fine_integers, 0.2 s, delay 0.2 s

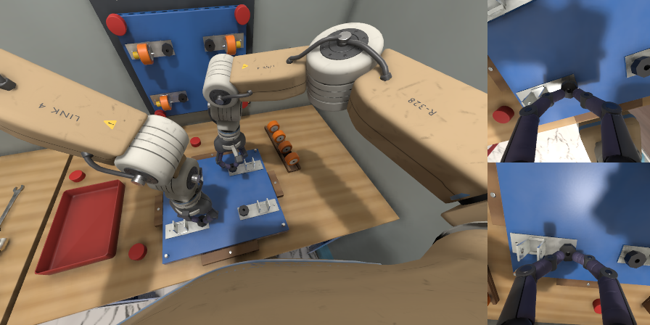R 431 -63 64, 0 1 -100, -7 100 1, 11, tips 0 -15 146, 0 13 146. L 270 61 64, -1 1 -100, -29 -96 -1, 12, tips 0 15 146, 0 -13 146. Base. Camera 87 -17 556, 57 -14 -81, -25 -97 0
43072,-6285,6433,-1081,31394,99,1120,0,-1504,14639,0,1276,14625,27014,6076,6395,-30991,4620,101,1158,0,1475,14624,0,-1342,14622,0,0,0

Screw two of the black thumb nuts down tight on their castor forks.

43074,-6519,5609,13962,28142,-39,1530,0,-1304,14539,0,1794,14995,27151,5971,5576,-25145,18813,38,1308,0,1139,14508,0,-1813,15023,-2,-2,0
